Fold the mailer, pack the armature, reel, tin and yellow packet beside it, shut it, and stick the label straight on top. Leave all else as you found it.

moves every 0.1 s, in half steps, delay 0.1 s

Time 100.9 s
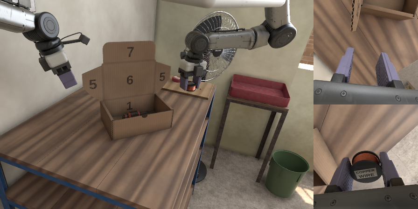C528 R539596467499600500589501545049e618538483 L435580426531594515543500410042e395504349

R416498423e410574453
R399500434e394570452
R394500437e388560450
R403500445500502500500e395546454
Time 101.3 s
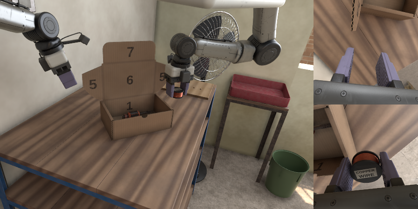C528 R522596450500600500589500546049e601554472 L435580426531594515543500410042e395504349

R417500454e412532461
R441500468
R463500480
R484500490
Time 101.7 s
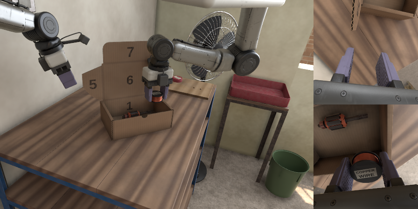C528 R504596440500600500589500545049e581561464 L435580426531594515543500410042e395504349

hold
hold
hold
hold
R500512500
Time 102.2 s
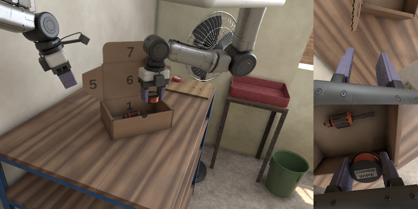C528 R502596438500600500589500545049e579562462 L435580426531594515543500410042e395504349

R500528500
R500548500
R498564500
R498572500
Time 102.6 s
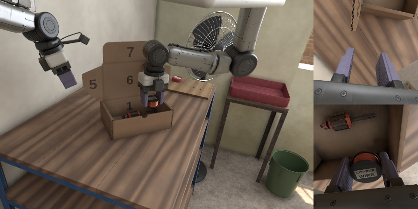C528 R502602438500600500589500545049e580562462 L435580426531594515543500410042e395504349

R500570500
R500558500e496500499
R500544500
R498528502
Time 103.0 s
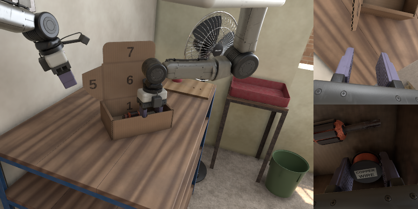C528 R502617438500600500589500545049e580562460 L435580426531594515543500410042e395504349

R500518500500500500511
R500508498
hold
hold
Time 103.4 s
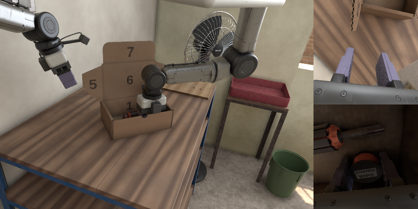C528 R501622438500600500589500545049e579562460 L435580426531594515543500410042e395504349

hold
hold
hold
hold
R500488500
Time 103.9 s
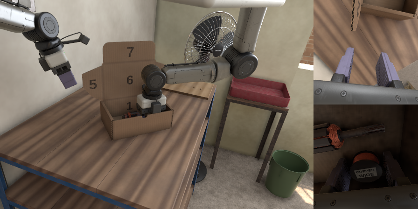C528 R501622438500600500589500545060e579562460 L435580426531594515543500410042e395504349

R500470500
R500446500
R502426502
R511416506
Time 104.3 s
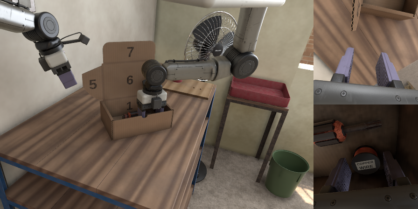C528 R501615438500600500589500545060e580562460 L435580426531594515543500410042e395504349

R523418515500498500513e517492526
R547434528500494500500e539484539
R571456541500492498500e564474546
R595478552500490498500e593458552
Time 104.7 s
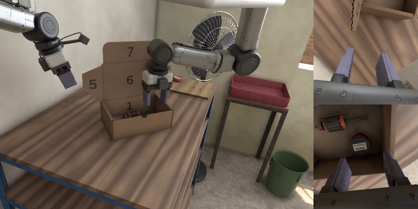C528 R506598442499600500588501547060e585560465 L435580426531594515543500410042e395504349

R608494561500488500500e610442559
R608500569500486500500e611426564
R599502575500486500500
R578502588500486500500
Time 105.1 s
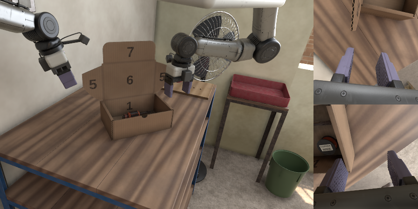C528 R528596454499600500584501554073e607548478 L435580426531594515543500410042e395504349

R555502599500488498500
R529502616500488498500
R511502625500486500500
R504504631500486500500
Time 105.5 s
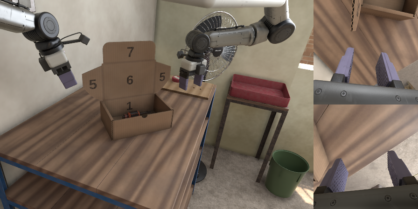C528 R541596475500600500578500562073e619532490 L435580426531594515543500410042e395504349

R502504631500488500500
R499502633502488500500
R500502631502488500500
R502502631500486500500
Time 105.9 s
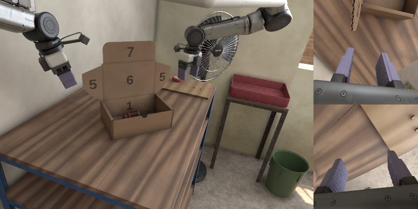C528 R541597504500600500572500570073e618523500 L435580426531594515543500410042e395504349

R502504629500486500500
R501502616502488500500
R500502598502490500500
R500502571500494500500
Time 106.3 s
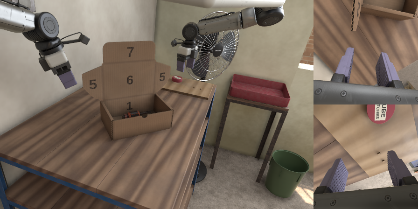C528 R542597531500600500565500576073e613520505 L435580426531594515543500410042e395504349

R499502545500496500500
R500500520
hold
R500500500
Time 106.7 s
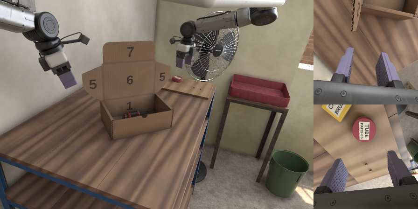C528 R542598542499600500562501578073e609521508 L435580426531594515543500410042e395504349

hold
R500504502
R493516505
R485532511
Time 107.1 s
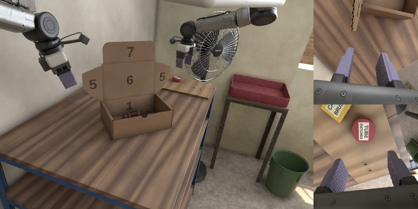C528 R542598543500600500562500578073e609521508 L435580426531594515543500410042e395504349

R476554518
R473572521
R481574514
R490564508
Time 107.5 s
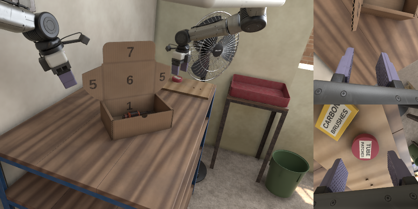C528 R537611546499600500562501578073e600528507 L435580426531594515543500410042e395504349

R497546504
R500528500
R500514500
hold
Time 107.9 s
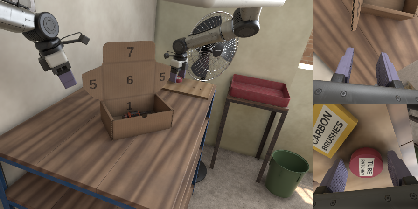C528 R536619547500600500562500578073e594533505 L435580426531594515543500410042e395504349

hold
R500500500500500500497
hold
R500500500
hold
R500500500500500500497
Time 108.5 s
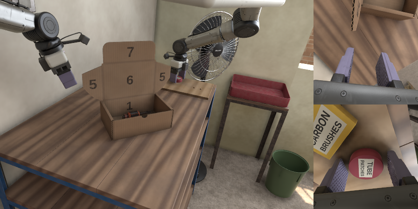C528 R536620547500600500562500578070e594534505 L435580426531594515543500410042e395504349

hold
R500500500500500500497
hold
R500500500500500500497
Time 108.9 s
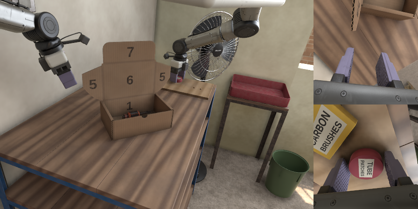C528 R536620547500600500562500578064e594534505 L435580426531594515543500410042e395504349

hold
R500500500500500500497
hold
R500500500500500500497
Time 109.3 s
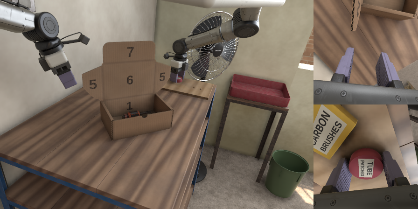C528 R536620547500600500562500578058e594534505 L435580426531594515543500410042e395504349

hold
R500500500500500500497
hold
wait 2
R500488500
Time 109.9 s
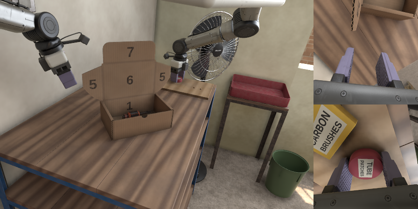C528 R536620547500600500562500578054e594534505 L435580426531594515543500410042e395504349

R500474500
R500454498e524474513
R502440492
R503436476500502500500
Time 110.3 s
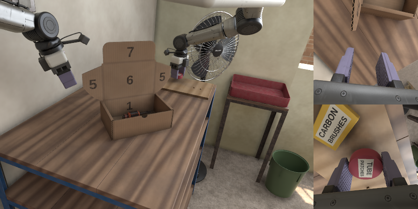C528 R536613546500600500562500578054e596531506 L435580426531594515543500410042e395504349

R504442452500504500500
R504456421500506500500
R506472401498508500500
R507484385498510500500
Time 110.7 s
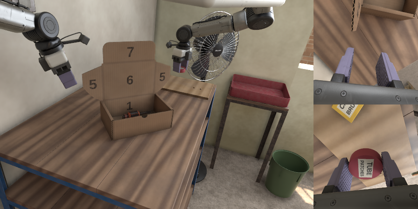C528 R537601534500600501565500576054e606525506 L435580426531594515543500410042e395504349

R507490377500510500500
R506492373500510500500
R508492371498510500500
R508492373498510500500
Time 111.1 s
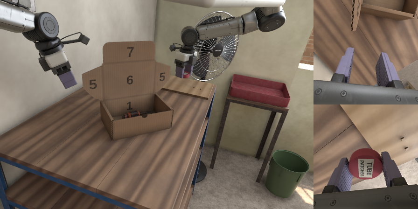C528 R538599507500600501570500571054e614525501 L435580426531594515543500410042e395504349

R508492373500510500500
R506492373500510500500
R503492376498510500500
R492492382498510500500e490546457
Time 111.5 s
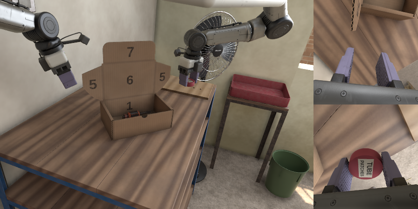C528 R540597480500600501576500566054e618530493 L435580426531594515543500410042e395504349

R474492390500510500500
R448496406500510500500
R425498417500510500500
R404500429500510500500
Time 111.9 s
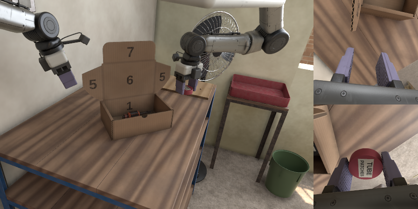C528 R532596458500600500580500559054e613542482 L435580426531594515543500410042e395504349

R392500437498510500500
R388502440498510500500e384558448
R388500440500510502500e382546447
R388500438500510502500e383534445
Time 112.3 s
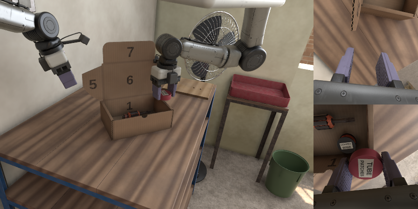C528 R509596444500600500585500553054e590558470 L435580426531594515543500410042e395504349

R390500441500510500500
R401500447500510500500
R417500454500508500500
R443500468
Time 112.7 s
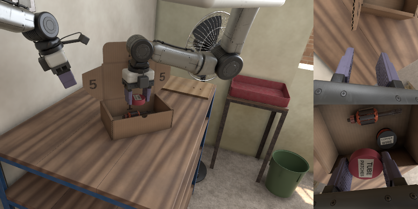C528 R487596432500600500589500546054e566563458 L435580426531594515543500410042e395504349

R463500480500502502500
R483500492500502502500
hold
hold
